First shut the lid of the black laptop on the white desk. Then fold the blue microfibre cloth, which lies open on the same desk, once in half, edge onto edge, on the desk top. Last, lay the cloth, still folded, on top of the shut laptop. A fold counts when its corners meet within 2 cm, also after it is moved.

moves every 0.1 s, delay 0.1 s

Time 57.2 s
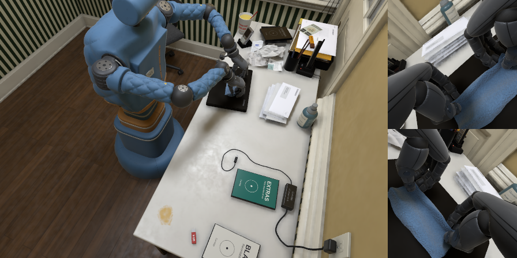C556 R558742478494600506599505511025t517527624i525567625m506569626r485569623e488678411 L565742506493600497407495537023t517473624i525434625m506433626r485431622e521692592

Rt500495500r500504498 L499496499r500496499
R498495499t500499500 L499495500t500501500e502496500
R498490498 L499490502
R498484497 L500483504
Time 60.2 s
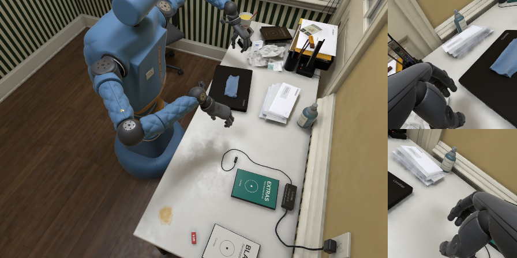C556 R533722414502599515599500483042t517518624i526576625m506576625r485576621e447669360 L568724548492599487417500555041t517482624i526424624m506424625r485424621e494670620

done
